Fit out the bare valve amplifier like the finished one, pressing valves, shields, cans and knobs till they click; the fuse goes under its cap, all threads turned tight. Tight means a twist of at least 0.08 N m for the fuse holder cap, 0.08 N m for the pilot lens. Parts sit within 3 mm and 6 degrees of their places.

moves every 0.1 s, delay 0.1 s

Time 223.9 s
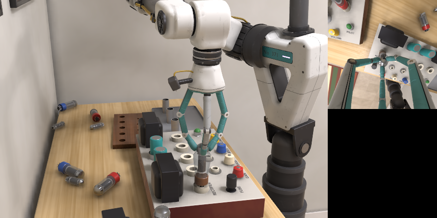C520 R523597458499600504499496600021t500486698i516510699m484509699e490517537

R501513500i472487489
R501514500
R501513500t500518493i474484489m526485489
hold
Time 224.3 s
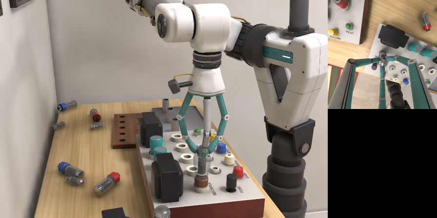C520 R523599458499600503499497600021t500487698i516510699m485509699e490518537

hold
R501509500
R501506500
R501504500
R502502500
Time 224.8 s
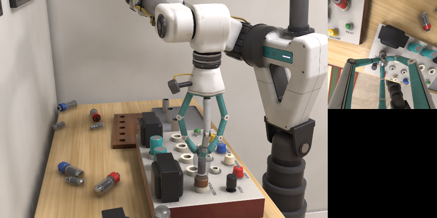C520 R523599458499600504499496600020t500487697i516509699m485509698e490518537

R502502500
R502502500
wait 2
Rt500509498i486492496m513492496
Rt500501500i500500501m500500501
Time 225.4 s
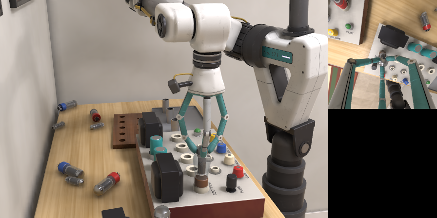C520 R523599458499600504499496600020t500487697i516509699m484509699e490518537

Rt500499500i501500500m499500500
Rt500499500i501501500m499501500
Rt500498499i501501499m499501499
Rt500497500i501501500m498501500
Rt500489501i507504500m493505500
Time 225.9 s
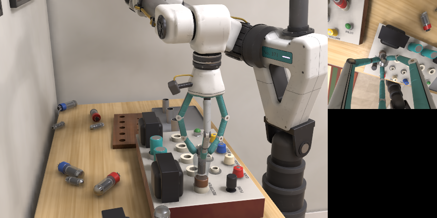C520 R523599458499600504499496600026t500484698i519511699m482510699e490518537

Ri507504500m494504500
Rt500492501i504503500
hold
hold
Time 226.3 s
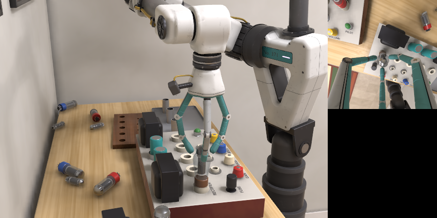C520 R523600458499600504499496600043t500473699i525514699m476514699e490518537

Rt500499500
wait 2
R501494500
R501488500
R501476500
R500468502500501500500
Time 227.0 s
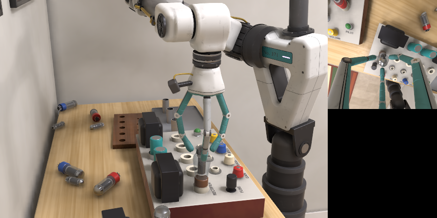C520 R523598458499600504499496600044t500472699i525515699m476514699e490517537

R491463514500504500500
R480464530500507500500
R469474546501509499500e483490550
R462485556501510499500e480494561
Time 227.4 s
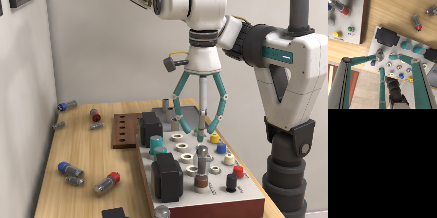C520 R520587462499600504503496600044t500472699i525515699m476514699e490512543

R459496561501511499500
R458501563501512499500
R458505563501512499500
R458507562501511500500
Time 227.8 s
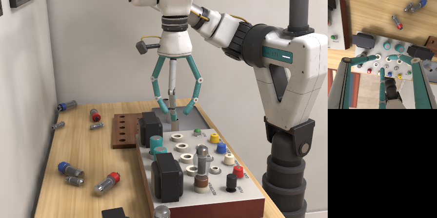C520 R506584482501600504516496599044t500472699i525515699m476514699e483512566

R458509562501511500500e492515566
R458510562502511500500e496516565
R458511562502512499500e500517564
R459512561502512499500
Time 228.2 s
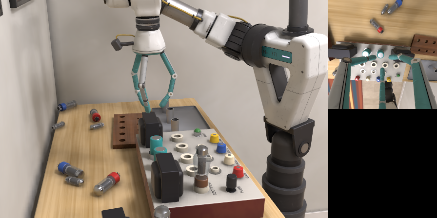C520 R490587504502600504529496596044t500472699i525515699m476514699e479517590

R458513561501512500500
R459514561501511500500
R459516561502511500500
R459518561502511500500e513524550
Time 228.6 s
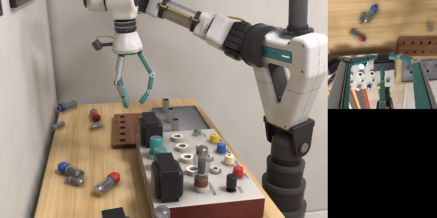C520 R476591526504600504542494590044t500472699i525515699m476514699e481524611

R459519560502511500500e515522546
R459519560501511500500
R459521560502512500500
R459523559502512500500
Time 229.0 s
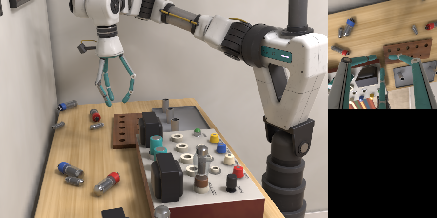C520 R461598548506600505554493584044t500472699i525515699m476514699e485532628

R460525558502512500500
R461527558502511500500e514520526
R462530557502511501500e513517522
R463534555502511501500e509517516
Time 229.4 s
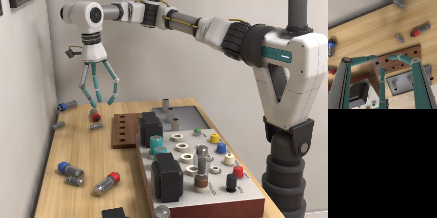C520 R446607568508600506565491575044t500472699i525515699m476514699e490541638

R467540549502511500500e506516511
R472543542501510500500e503515507
R481539529501508501500
R490529516501506501500
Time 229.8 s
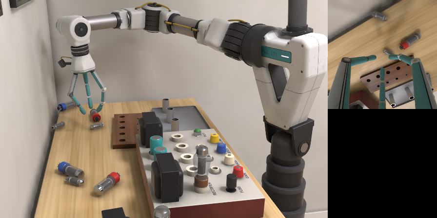C520 R434621586509599506575489566044t500472699i525515699m476514699e493546643

R497516506
R500506501
hold
hold
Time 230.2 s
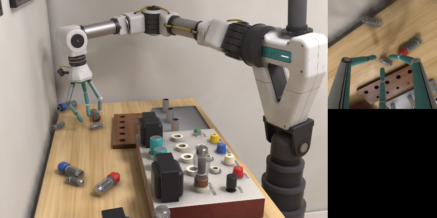C520 R431629591509599507578489562044t500472699i525515699m476514699e493548643

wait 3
R501498499
hold
R501498499
hold
hold
R505502496t500504500i496498500m503498500
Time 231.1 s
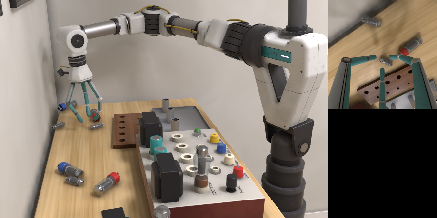C520 R431629590509599507578489562044t500472699i525515699m476514699e493548643

R507507493500500501500
R507515493i496497500m503498500
R505521496
R504520498t500505499i494496498m506496498
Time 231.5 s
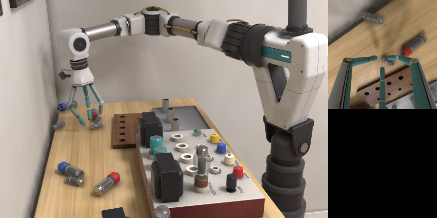C520 R432633589508599507578490562036t500476699i521512699m479512699e493549643

R502514499t500499500i499500500m500500501
R502507499t500503499i495497499m505498499
Rt500499501i502501501m499501501
Rt500503500i497498499m503498499
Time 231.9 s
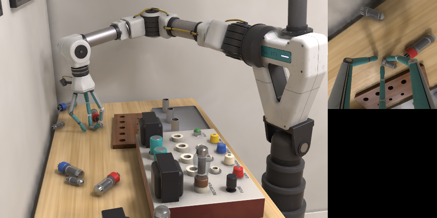C520 R433638588508599507578490562029t500478698i517510698m482510698e492550643

R501498500t500499501i503502501m498501501
Rm498501501
R501498500
hold
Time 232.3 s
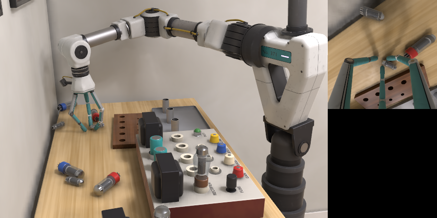C520 R432638588508599507578490562031t500478699i518511699m481511699e492550643

hold
Ri498499501m502499501
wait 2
Ri498499501m502499501
hold
Rm502499500
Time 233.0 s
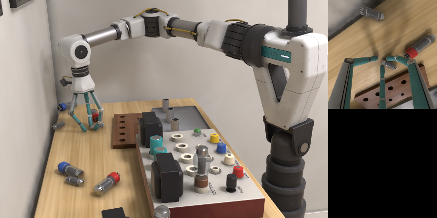C520 R432638588508599507578490562029t500477699i517510701m483510701e492550643

Ri497498500m503498500
hold
Ri497498499m503498499
Ri496498499m504498499
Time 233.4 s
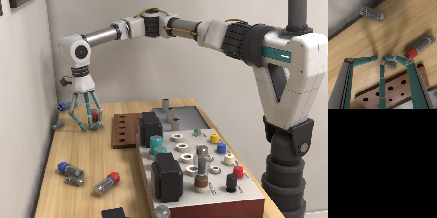C520 R432638588508599507578490562026t500477699i515509701m484508701e492550643

hold
Rm504500499
Ri496500499
hold
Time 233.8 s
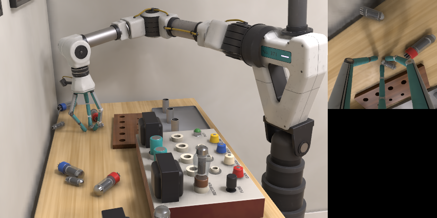C520 R432638588508599507578490562025t500477699i515508701m485508701e492550643

R502493500
R502482500500500501500
R503470494499496501500
R506462483497489502500
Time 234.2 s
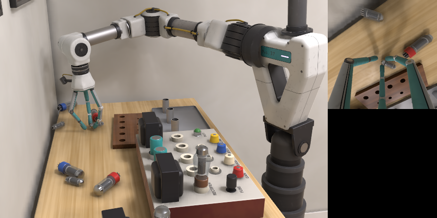C520 R432635588508600506578490562025t500477699i515508701m485508701e493550643

R510464469496482502500e498490497
R514473456494476503500e496491493
R518484449489473507500e502497501
R520492447479472512500e516510519
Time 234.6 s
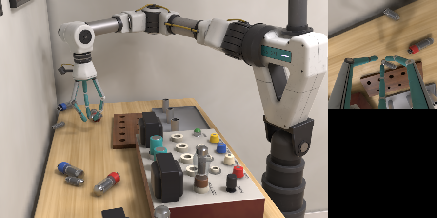C520 R435624577503600502563496578025t500477699i515508701m485508701e492547643

R521497452469473516500e533523537
R520499458461475517500
R518502464456478516500
R515504469455481514500
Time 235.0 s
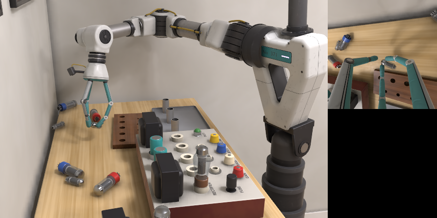C520 R441623558491593465532536588025t500477699i515508701m485508701e500552652

R511506474457485511500
R506507480462489509500
R503509484467491506500
R502510487470493505500
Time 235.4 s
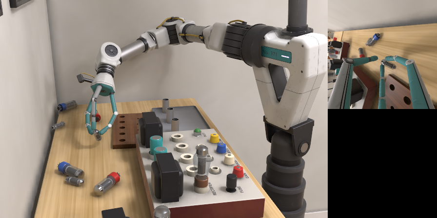C520 R445623545492565424510576564025t500477699i515508701m485508701e514561662

R502512488472493504500
R502513489475495504500
R501509493482497503500
R500504496
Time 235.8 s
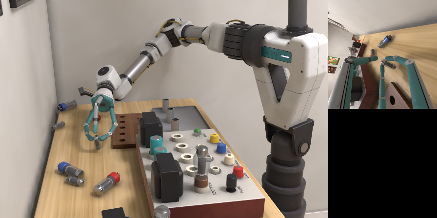C520 R446626540498537407503593537025t500477699i515508701m485508701e513563662

hold
hold
hold
R502500500500500501500
R502503500
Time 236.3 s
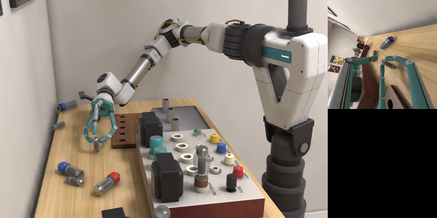C520 R446627539497532405501595532025t500477699i515508701m485508701e511563660

R502504500
R501504501
R501502503
R501501506
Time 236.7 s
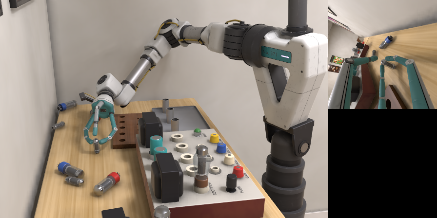C520 R446628540497532405501595532025t500477699i515508701m485508701e511563660

R502500507
R502500506
hold
R501499501
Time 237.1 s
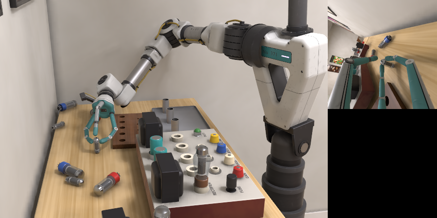C520 R446629542497532405501595532024t500477699i515507701m485507701e512563661

R501499500
hold
hold
Ri498500500m502500500
Ri500500501m500500501
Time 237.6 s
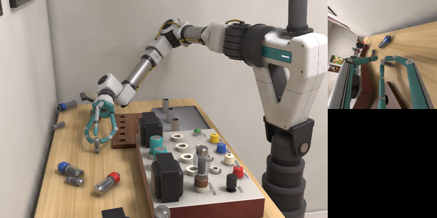C520 R446629542497532405501595532024t500477699i515507701m485507701e512563661

Rt500499500i501501500m499501500
Rt500498500i501501499m499501499
Rt500497500i502502499m498502499
Rt500497500i503502500m497502500
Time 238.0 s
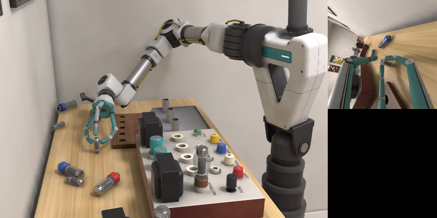C520 R446629542497532405501595532027t500476699i516507701m484507701e512563661

Rt500496500i506505500m494505500
Rt500499500i505504499m495504499
Rt500501500i503503499m497503499
Rt500503500i500501499m500501499
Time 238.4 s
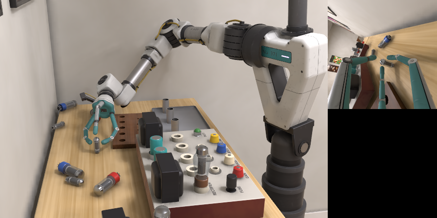C520 R446629542497532405501595532037t500472699i520511701m479511701e512563661

R502498499503500501500
R502497498507500500500
R502495497515500500500
R502494495522500499500
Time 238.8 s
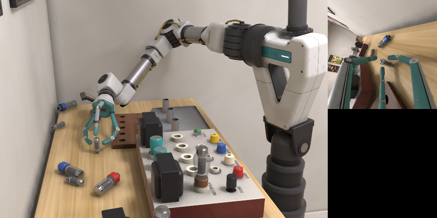C520 R446629542497534406500594534037t500475699i521513699m478513699e512563661

R501494493529499499500
R500494493533500499500
R499495493535500500500
R499497494537501500500e465483471
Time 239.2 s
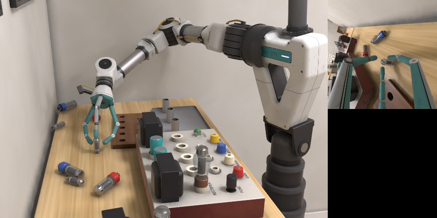C520 R447629541499561421501579561037t500475699i521513699m479513699e509561659

R499497494537501500500e458480462
R499498493537501499500
R499497493537501499500
R500497493537501500500
